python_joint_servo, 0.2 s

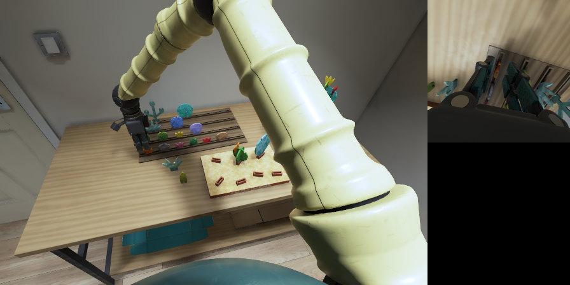R joints 120 -1 31 86 -38 -45 -39, 800 52 81, 0 0 -100, 100 -8 0, 29. Torso joints 651. Base. Camera 127 -27 702, 66 -23 -71, -33 -94 0
arm.servo_j([2.096, -0.021, 0.535, 1.496, -0.662, -0.779, -0.682])
arm.gripper.move(0.029)
torso.move(0.651)
base.move(0.000, 0.000, 0.000)

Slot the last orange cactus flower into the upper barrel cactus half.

arm.servo_j([2.090, -0.015, 0.527, 1.501, -0.667, -0.768, -0.685])
